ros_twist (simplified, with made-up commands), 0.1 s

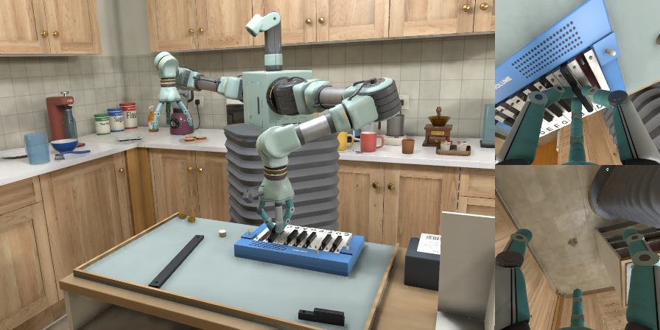R 375 -252 277, 0 0 -100, 0 100 0, 142, tips 0 -82 147, 71 41 147, -71 41 147. L 216 476 71, -6 -14 -99, 72 -70 6, 12, tips 0 15 147, 11 -8 145, -11 -8 145. Base. Camera 618 1488 505, -30 -93 -23, -95 32 -4

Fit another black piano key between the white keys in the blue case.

right_twist: {linear: {x: 0.000, y: 0.000, z: 0.000}, angular: {x: 0.00, y: 0.00, z: 0.00}}
right_gripper: {position: 0.142}
right_thumb: {thumb_x: 0.000, thumb_y: 0.000, thumb_z: 0.000}
right_index: {index_x: 0.000, index_y: 0.000, index_z: 0.000}
right_middle: {middle_x: 0.000, middle_y: 0.000, middle_z: 0.000}
left_twist: {linear: {x: -0.008, y: -0.008, z: -0.025}, angular: {x: 0.15, y: -0.09, z: 0.00}}
left_gripper: {position: 0.000}
left_thumb: {thumb_x: 0.000, thumb_y: 0.000, thumb_z: 0.000}
left_index: {index_x: 0.000, index_y: 0.000, index_z: 0.000}
left_middle: {middle_x: 0.000, middle_y: 0.000, middle_z: 0.000}
cmd_vel: {linear: {x: 0.000, y: 0.000}, angular: {z: 0.00}}
